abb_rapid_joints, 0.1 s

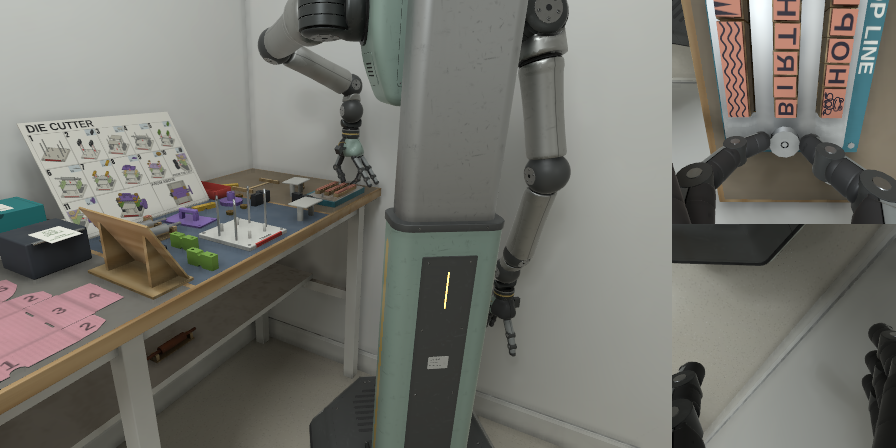R joints -16 10 -2 45 -6 -28 2, 151 -334 433, 1 -5 -100, 99 11 0, 126, tips 0 -75 145, 23 74 147, 0 74 147, -23 74 147. L joints 83 24 -109 93 -69 -8 30, 493 109 860, -1 1 -100, 64 77 0, 22, tips 0 22 144, 23 -94 136, 0 -18 145, -23 -96 135. Torso joints 817. Base. Camera -908 322 1207, 93 -11 -34, -11 -99 2
T_ROB_R: MoveAbsJ [-16.5,9.7,-2.3,45.2,-6.4,-27.9,2.0], vmax, fine, tool0;
T_ROB_R: g_MoveTo 126.1;
T_ROB_R: Set_thumb [0.0,-75.4,145.1];
T_ROB_R: Set_index [23.0,73.7,146.7];
T_ROB_R: Set_middle [0.0,73.7,146.7];
T_ROB_R: Set_ring [-23.0,73.7,146.7];
T_ROB_L: MoveAbsJ [82.5,23.5,-109.2,93.3,-69.0,-7.9,29.8], vmax, fine, tool0;
T_ROB_L: g_MoveTo 22.2;
T_ROB_L: Set_thumb [0.0,21.6,144.0];
T_ROB_L: Set_index [23.0,-94.3,136.1];
T_ROB_L: Set_middle [0.0,-18.4,145.4];
T_ROB_L: Set_ring [-23.0,-95.8,135.1];
Set_torso [816.7];
Set_base [0.0,0.0,0.0];

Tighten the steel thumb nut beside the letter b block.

T_ROB_R: Set_thumb [0.0,-75.3,145.1];
T_ROB_R: Set_index [23.0,73.6,146.8];
T_ROB_R: Set_middle [0.0,73.6,146.8];
T_ROB_R: Set_ring [-23.0,73.6,146.8];
T_ROB_L: MoveAbsJ [79.6,24.3,-104.8,92.5,-72.1,-10.1,57.8], vmax, fine, tool0;
T_ROB_L: g_MoveTo 23.5;
T_ROB_L: Set_thumb [0.0,21.7,144.0];
T_ROB_L: Set_index [23.0,-98.1,133.0];
T_ROB_L: Set_middle [0.0,-18.7,145.4];
T_ROB_L: Set_ring [-23.0,-99.3,132.1];
Set_base [-0.2,-0.1,0.0];
